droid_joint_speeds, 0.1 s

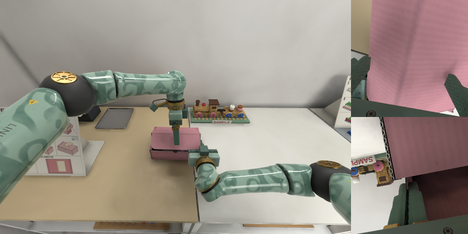R joints 66 29 -103 114 12 -105 134, 522 -85 878, 95 3 -30, -4 100 -2, 2. L joints 104 5 -110 62 146 -97 -7, 527 16 934, -22 -7 -97, 97 2 -23, 109. Torso joints 301. Base. Head 3 41. Camera 165 4 1344, 75 4 -66, 5 -100 0

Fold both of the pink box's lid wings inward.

[0.00, 0.00, 0.00, 0.00, 0.00, 0.00, 0.00, 0.86, 0.00, 0.00, 0.00, 0.00, 0.00, 0.00, 0.00, 0.01, 0.000, 0.000, 0.000, 0.00, 0.00, 0.00]
